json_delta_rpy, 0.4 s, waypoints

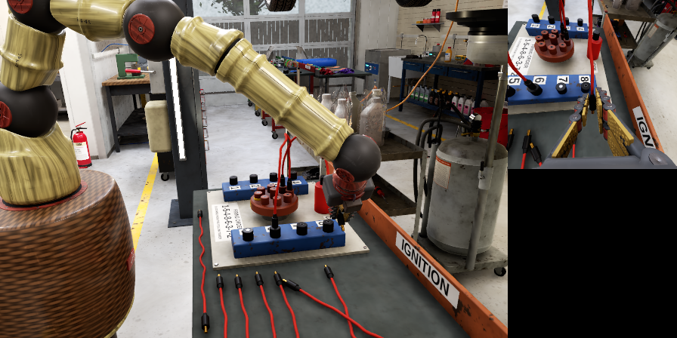R 708 -2 134, 11 69 -72, 99 1 16, 14. Base. Camera 479 -814 548, 3 94 -34, 100 -5 -4

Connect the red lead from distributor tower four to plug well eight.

{"arm": {"position": {"x": -23.9, "y": 17.9, "z": 13.4}, "rotation": {"roll": 25.2, "pitch": 3.1, "yaw": -13.8}, "grip": 0.00}, "base": {"forward": -0.2, "left": 0.1, "turn_left": 0.0}}
